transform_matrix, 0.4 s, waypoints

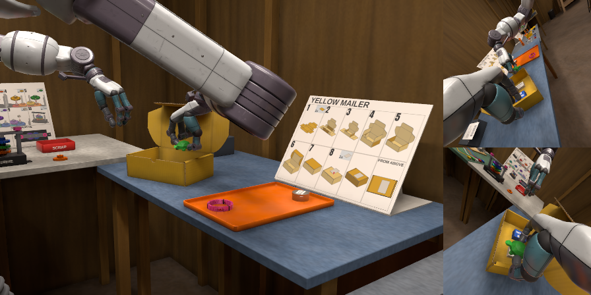R 624 -95 105, 5 4 -100, 20 98 5, 20, tips 24 30 133, 26 86 135, 8 56 78. L 619 195 174, 12 -17 -98, -1 98 -17, 20, tips 21 -38 153, 30 -78 154, 6 -78 154. Base. Camera -427 -907 362, 83 53 -19, 54 -84 0
right matrix: -0.977 0.204 0.054 0.624 0.207 0.977 0.043 -0.095 -0.044 0.054 -0.998 0.105; gripper: 0.020; thumb: 0.024 0.030 0.133; index: 0.026 0.086 0.135; middle: 0.008 0.056 0.078
left matrix: -0.993 -0.009 0.115 0.619 -0.028 0.985 -0.171 0.195 -0.112 -0.173 -0.979 0.174; gripper: 0.020; thumb: 0.021 -0.038 0.153; index: 0.030 -0.078 0.154; middle: 0.006 -0.078 0.154
base: 0.000 0.000 0.000

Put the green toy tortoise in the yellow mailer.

right matrix: -0.978 0.196 0.065 0.622 0.199 0.979 0.046 0.020 -0.055 0.058 -0.997 0.085; gripper: 0.005; thumb: 0.024 0.034 0.132; index: 0.026 0.080 0.133
left matrix: -0.993 -0.009 0.115 0.619 -0.029 0.985 -0.172 0.195 -0.112 -0.174 -0.978 0.174; thumb: 0.021 -0.038 0.154; index: 0.030 -0.078 0.155; middle: 0.006 -0.078 0.155
